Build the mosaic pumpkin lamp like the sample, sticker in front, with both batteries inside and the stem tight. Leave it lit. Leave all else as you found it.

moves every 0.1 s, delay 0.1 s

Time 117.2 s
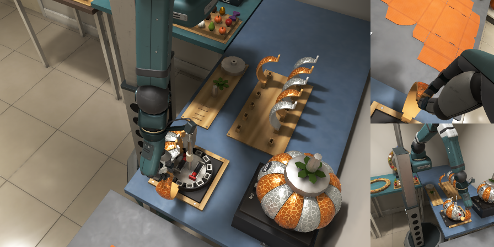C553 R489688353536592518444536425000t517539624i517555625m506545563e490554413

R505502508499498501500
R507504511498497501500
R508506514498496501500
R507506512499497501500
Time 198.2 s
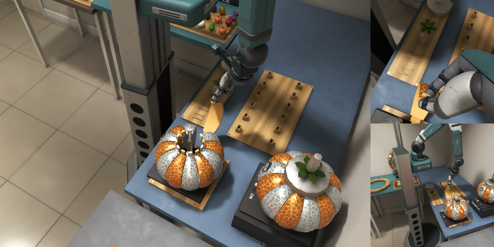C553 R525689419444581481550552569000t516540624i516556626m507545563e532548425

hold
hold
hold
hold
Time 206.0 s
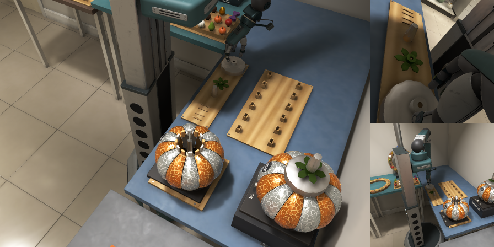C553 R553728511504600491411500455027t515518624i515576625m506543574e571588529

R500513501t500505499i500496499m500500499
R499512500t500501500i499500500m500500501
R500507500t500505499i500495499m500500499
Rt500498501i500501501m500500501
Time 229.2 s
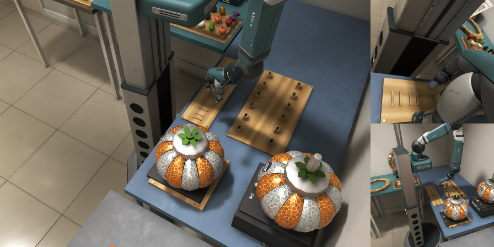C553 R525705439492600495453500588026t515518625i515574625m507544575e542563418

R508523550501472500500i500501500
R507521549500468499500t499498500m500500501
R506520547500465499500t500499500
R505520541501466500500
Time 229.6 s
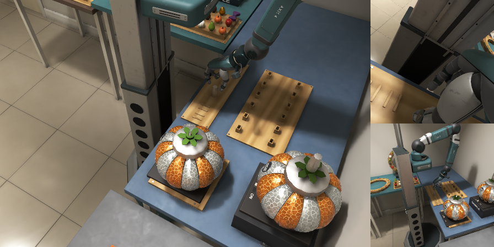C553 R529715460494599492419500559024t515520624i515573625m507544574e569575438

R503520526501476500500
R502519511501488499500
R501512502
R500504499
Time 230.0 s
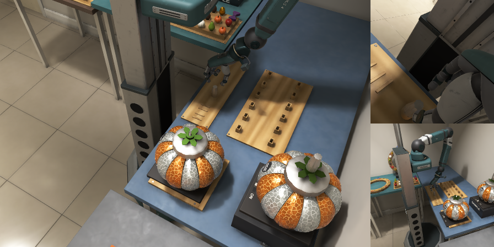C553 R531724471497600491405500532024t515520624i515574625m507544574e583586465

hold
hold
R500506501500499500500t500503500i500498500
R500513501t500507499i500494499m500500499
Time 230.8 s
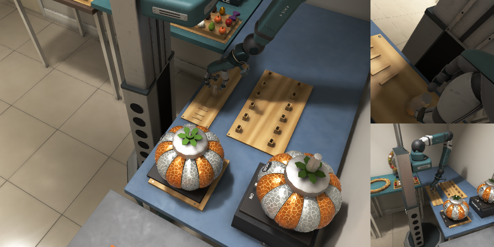C553 R531731471497600491405500530016t515526624i515569625m507544573e584593466

R500507500t500496501i500503501m500500501
hold
R500500500
Rt500505500i500496500
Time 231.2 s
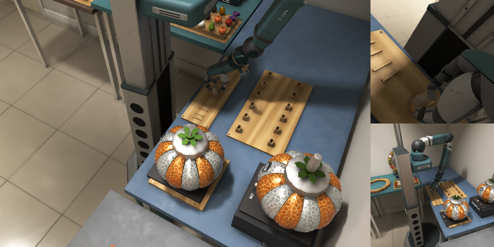C553 R531733471497600491405500530019t515524624i515570625m507544574e585597466

hold
Rt500506500i500495500
Rt500505500i500495500
Rt500504500i500495500
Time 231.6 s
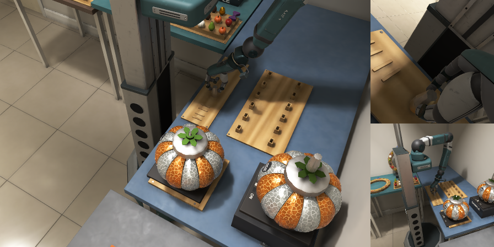C553 R531733471497600491405500530011t515529624i516566625m507544574e585597466

Rt500504500i500495500
Rt500502499i500498499
Rt500507498i501493498m500500499
Rt501512496i502489496m500500497
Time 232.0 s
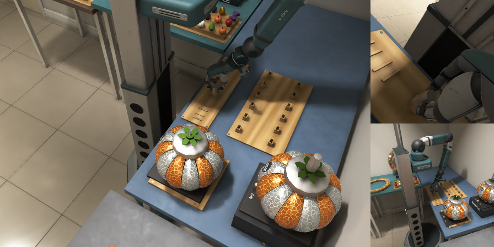C553 R531733471497600491405500530008t515531625i515563626m507544574e585597466

Rt501513496i502487496
Rt501513496m500500497
Rm500500497
Rm500500497
Rm500500497
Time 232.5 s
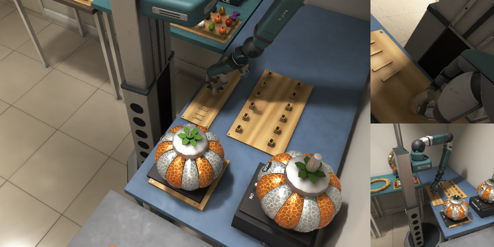C553 R531733471497600491405500530006t516532624i516562625m507544570e585597466

hold
R500498499m500500497
R499489498500502500500
R498480494500505500500
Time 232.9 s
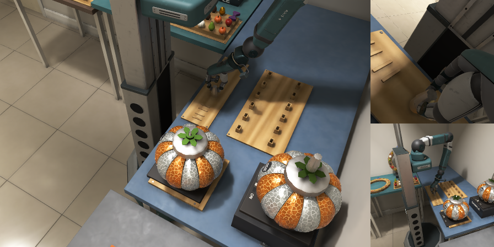C553 R531733471497600491405500531006t516532624i516562625m507544567e585596466

R496474484500515500500m500500497
R493470473500525500500
R490466464500531500500
R489464460500533500500m500501499
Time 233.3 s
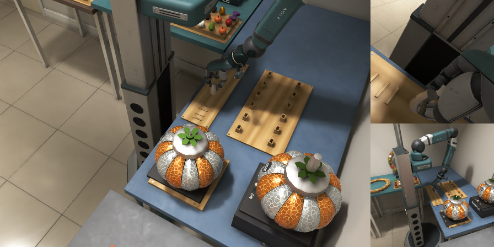C553 R528720462495600492417500556006t516532624i516562625m507544564e577585448

R488463460500531501500
R488464460500528501500
R489465459500524501500
R490465457500522501500
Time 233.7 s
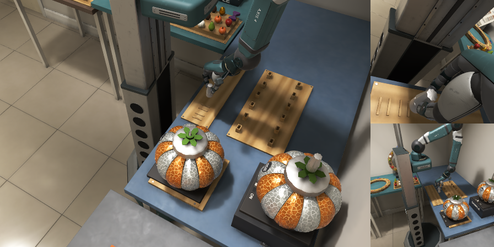C553 R523704444493600496450500587007t516532624i516562625m507545563e549566422

R490467457499519501500
R490468456499517501500
R489468455500514501500
R489470454500512500500
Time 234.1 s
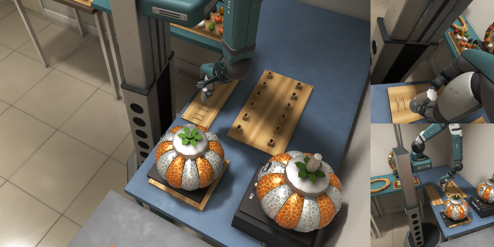C553 R517689425491600498477500597007t516532624i516562625m507545563e526552418

R489472452500511501500
R488475452500510501500
R488478451500509501500
R487480450499508501500
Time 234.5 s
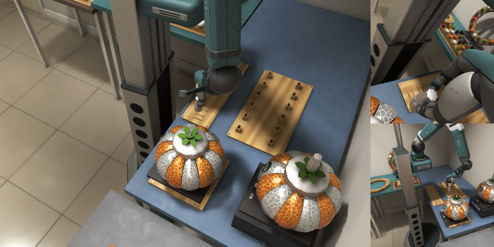C553 R510677404491600500494499600007t516532624i516562625m507545563e514548418

R488485455499507500500
R490491463500505500500
R495502477500503500500
R499511490
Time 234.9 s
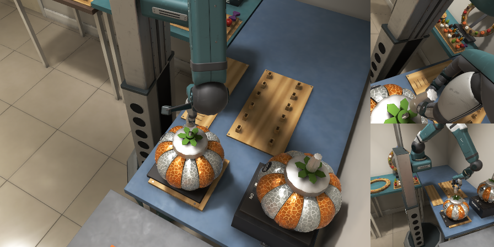C553 R504671386491600501503499600007t516532624i516562625m507545563e507551414

R501509497
hold
hold
hold
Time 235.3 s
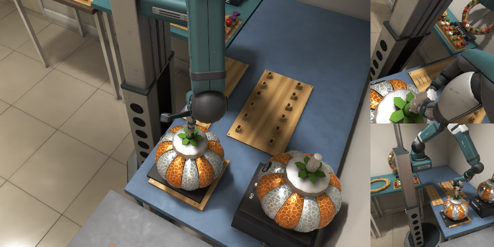C553 R504674384491600501504500600007t516532624i516562625m507545563e507555412

R501505500
R501509500
R500510500
R500509500
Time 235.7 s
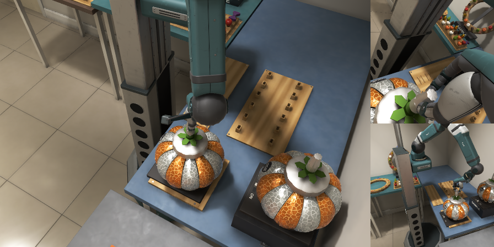C553 R505677384491600501503500600007t516532624i516562625m507545563e507556411

R500505500
hold
hold
Rt500506498i501494498
Rt500501500i500501500
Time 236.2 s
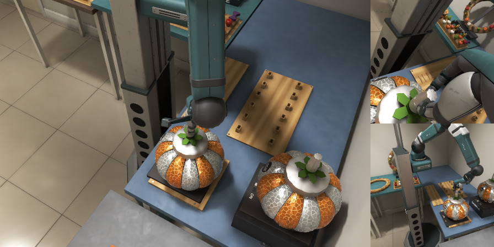C553 R505679384491600501503500600008t516531624i516563625m507545563e507557410

Rt500498500i500502500
Rt500496500i500504500
Rt500490500i500510500m500499503
Rt500489500m500499506
Rt500493500
Rm499500506
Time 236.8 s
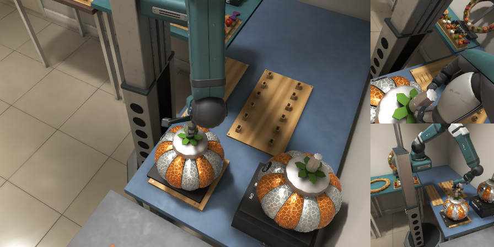C553 R505679384491600501503500600020t516523624i516571625m507544566e507558410

Rm499500506
hold
R500501500499501500500m500500503
R500502501497501501500
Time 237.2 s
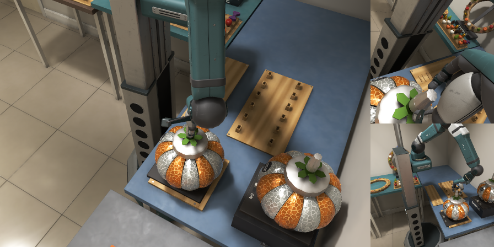C553 R505679384491600501503500600024t516520624i516574625m506544573e507558410

R500502502491501500500
R499501504485501499500
R499500505479500498500
R499501505475500498500
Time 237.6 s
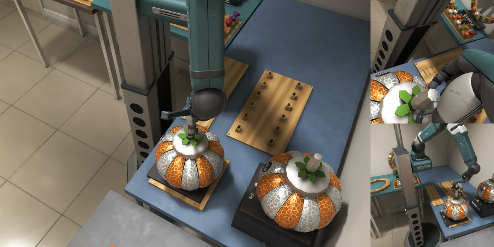C553 R504680384491599488505513599024t516520624i516574625m506544574e507552413

R499501505475500498500
R499501504476500498500
R500501503480500498500t499505500i499496500
R500500502487500499500
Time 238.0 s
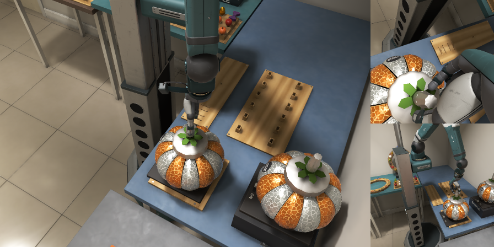C553 R504680385494588452506548587024t516520624i516574625m506544574e506541423

R500500500492500499500i500496500
Rt500504500i500495500
R500500500499500500500t500504500
Rt500504500i500501500
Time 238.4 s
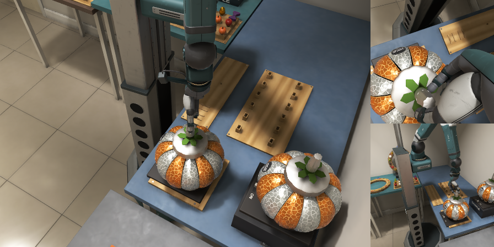C553 R504680385495580440507560580017t515525624i515570625m506544574e506539426

Rt500502499i500497499
Rt501506498i501493498m500500498
Rt501509498i501489498m500500497
R501500500500506500500t501509498m500500497
R502500500500518500500m500500497
R504500499499532500500t501509498m500500497
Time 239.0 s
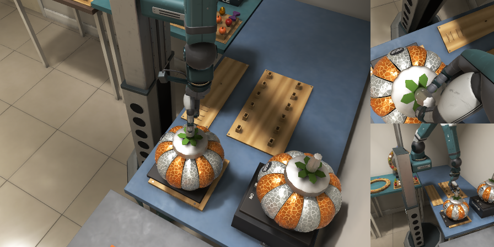C553 R504680385490580441513560579015t515526624i515567625m506544571e506539426

R505500498499545500500m500500497
R505500496500553500500m500500497
R505500495500555500500
R504500495499555500500m500500497
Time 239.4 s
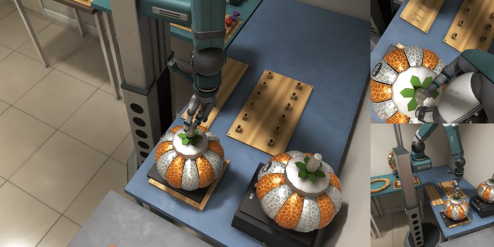C553 R505680385454580461560560553015t515526624i515567625m506544568e509541424

R502500494499556500500
R501500494499556500500m500500497
R500500494500556500500
R498500494500555500500
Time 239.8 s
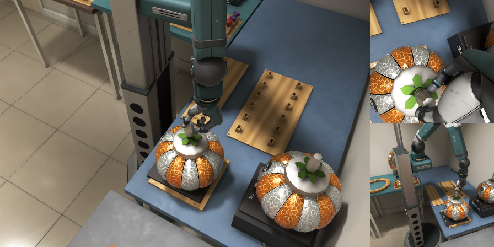C553 R505680384440580509579560489015t514526624i515567625m506544564e508543421

R497500494500556500500m500501499
R496500495499556500500
R495500497499556500500
R495500498500555500500
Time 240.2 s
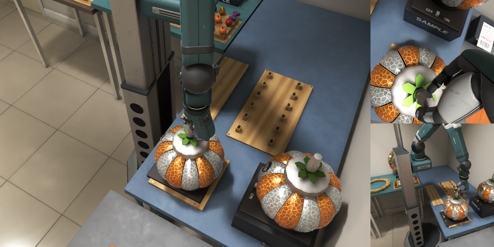C553 R505680383467580550543560433015t514526624i515567625m506545563e505545419

R494500499501555500500
R494500500500556500500
R494500502500556500500
R494500503500555500500
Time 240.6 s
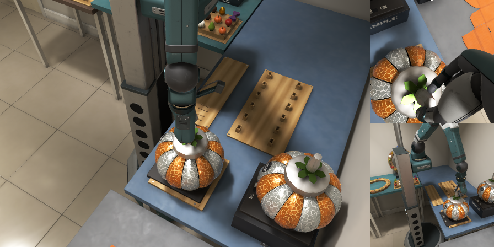C553 R504680383516580558478560423015t514526624i515567625m506545563e500545420

R495500504501555500500
R496500505501556500500
R498500506500556500500
R499500506500556500500
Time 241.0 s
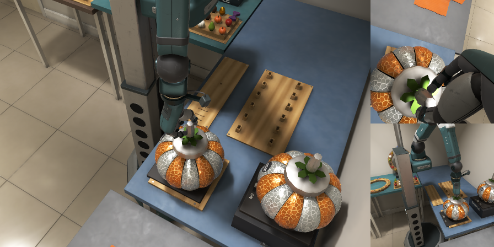C553 R503680384554580526428560465015t514526624i515567625m506545563e497542422

R500500507501556500500
R502500506501555500500
R503500506501555500500
R504500505500556500500
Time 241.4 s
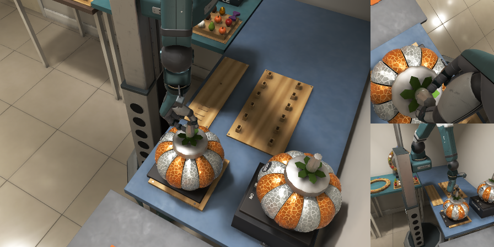C553 R503680384555580477426560531015t514527624i515568625m506545563e498540425

R505500504500556500500
R505500503500549500500
R504500502500538500500
R503500501500525500500t501504499i501496499
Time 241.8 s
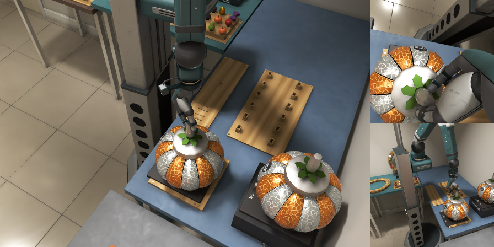C553 R504680385523580445469560574015t515526624i515568625m506545563e502539426

R501500500500512500500t499500500i500501500
R500500500t500498500i500502500
Rt500496500i500504500
R499500500500493500500
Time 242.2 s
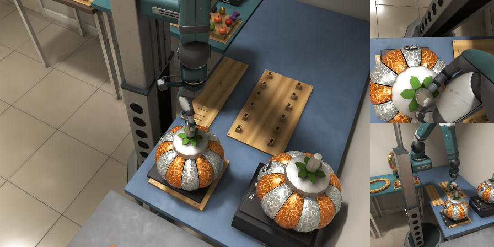C553 R504680385514580442482560578018t514525624i515569625m506545563e504539426

R498500499500482500500
R496500498499468500500t500498500i500502500m500499504
R495500497499455500500m500500506
R495499496500447500500m500500506
